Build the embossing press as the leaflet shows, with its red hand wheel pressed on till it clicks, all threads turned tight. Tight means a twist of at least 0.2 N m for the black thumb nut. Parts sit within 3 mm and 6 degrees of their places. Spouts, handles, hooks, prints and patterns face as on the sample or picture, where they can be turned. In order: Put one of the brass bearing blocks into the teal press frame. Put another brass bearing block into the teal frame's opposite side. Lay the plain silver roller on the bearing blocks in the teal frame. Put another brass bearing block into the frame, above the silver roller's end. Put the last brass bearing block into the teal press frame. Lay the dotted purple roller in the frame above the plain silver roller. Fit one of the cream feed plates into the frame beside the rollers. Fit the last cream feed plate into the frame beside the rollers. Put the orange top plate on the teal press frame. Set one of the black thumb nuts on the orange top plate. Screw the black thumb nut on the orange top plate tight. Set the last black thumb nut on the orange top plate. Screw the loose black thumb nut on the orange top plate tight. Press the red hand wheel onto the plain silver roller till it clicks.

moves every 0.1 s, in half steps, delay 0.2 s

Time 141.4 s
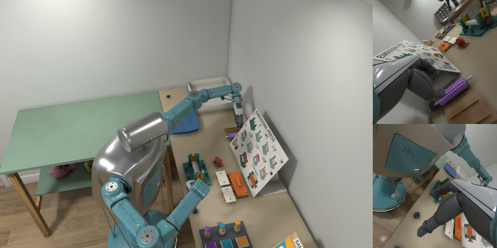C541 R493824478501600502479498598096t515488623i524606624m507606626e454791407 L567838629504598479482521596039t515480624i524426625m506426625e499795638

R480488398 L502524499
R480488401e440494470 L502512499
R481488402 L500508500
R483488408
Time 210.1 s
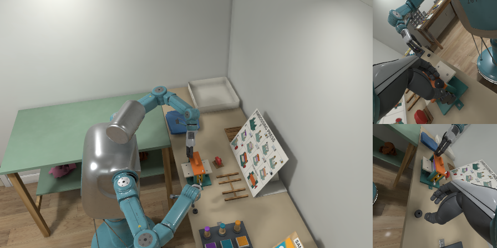C541 R497839487500600501532499595037t515521624i524573625m506573625e451795404 L492834565500600500500500600033t516478624i524430625m507429625e449789643

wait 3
Lt500497500i500503500m500503500
Lt500496500i500505500m500504500
Lt500496500m500504500
Lt500496500i500505500m500504500
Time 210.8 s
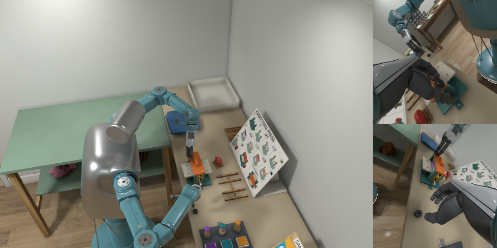C541 R497839487500600501532499595037t515521624i524573625m506573625e451795404 L492834565500600500500500600030t515476624i524431625m506431625e448789643

Lt500501500i500505500m500504500
Li500505500m500504500
Li500505500m500504500
Li499500500m500505500
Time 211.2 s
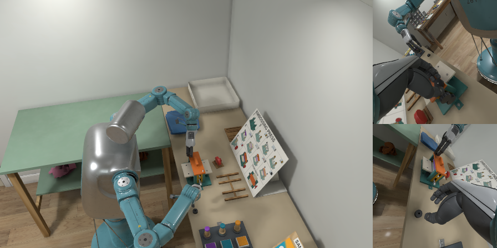C541 R497839487500600501532499595037t515521624i524573625m506573625e451795404 L491834565500600500500500600023t515474624i524437625m506436625e448789643

Lt500498500i499502500m500501500
Lt500490498i499505498m500503498
Lt501484496i499508497m499505497
Lt501484496i499508497m499507497
Lt501484496i499509497m500508497
hold
Li498509497
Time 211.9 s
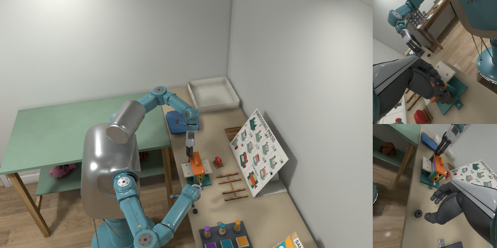C541 R497839487500600501532499595037t515521624i524573625m506573625e451795404 L492834565500600500500500600018t516473624i525440625m507439625e448789643

Lt501485496m499507497
hold
L500500500500514500500
L500500500500554500500
L500500500503590501500
L502500499500606500500e559510423
L500500500500610500500t496483495i498511497
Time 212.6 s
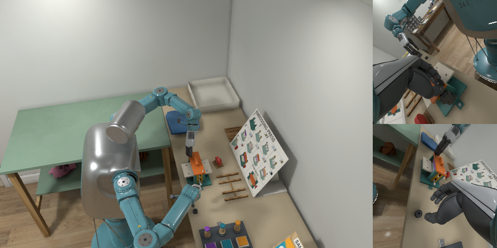C541 R497838487500600501532499595037t515521624i524573625m506573625e451795404 L491834565500600500517500599018t517473624i524439625m506439625e451791641

L500500500502610499500t492480494i498513496m500506498
L500500500503598501500i498515495e537494418
L498500501501558502500t492481493
Li498516494m501503498
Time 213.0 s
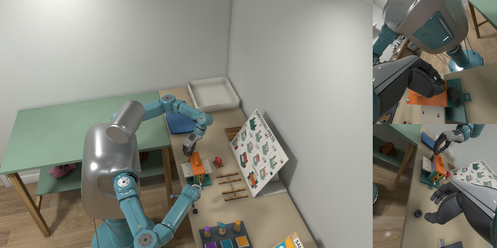C541 R497839487500600501532500595037t515521624i524573625m506573625e451795404 L492834565501600500582500558016t521471624i524437626m505442624e463793623

Lt488480493m501502499
hold
R500502500 Lt493487497i498511497m501501500
R502510499 Lt498497500i499502500m500500499
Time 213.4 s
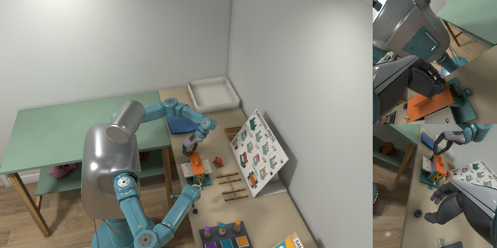C541 R497839487500600501532499595037t515521624i524573625m506573625e451795404 L492834565500600499593501536016t523471624i525437626m505444623e465792617

R504524499 Lt500501500i500499500m500499500
R507540500 Li500499500m500498500
R507546500 L498496504t500501499i500498499m500497500
R503544501 L496486505502500499500t499502499i500498499m500496500
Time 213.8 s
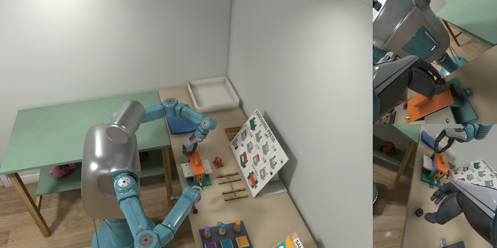C541 R498842486500600501532499595037t515521624i524573625m506573625e451795404 L492834565500600499593500536018t524473624i525436626m505444623e465792617

R500534500 L497472507502496499500t497507500i499491499m500487501
R500522500499500498500 L497462509500486500500t494507500i499492500m501485501
R500514500 L496464515500476500500t494504501i499495500m501490501
R500508500 L492474520500468500500t495500501m501496501
